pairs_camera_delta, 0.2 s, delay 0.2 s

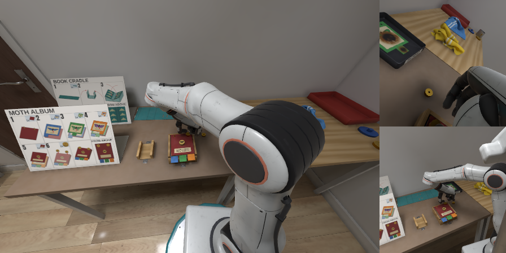R 5 33 697, 0 71 70, 99 -9 9, 19, tips 24 38 155, 24 95 157, 9 62 106, -14 57 94, -30 56 85. Base. Camera 594, 0 -71 -70

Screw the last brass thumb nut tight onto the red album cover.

position x=+28 y=-10 z=+9 rotation rx=+0.6 ry=-12.1 rz=-12.0 thumb thumb_x=+0 thumb_y=-1 thumb_z=+0 index index_x=+0 index_y=+0 index_z=+0 middle middle_x=+0 middle_y=+0 middle_z=+0 ring ring_x=+0 ring_y=+0 ring_z=+0 little little_x=+0 little_y=+0 little_z=+0 | base forward=+0 left=+0 turn_left=+0.0
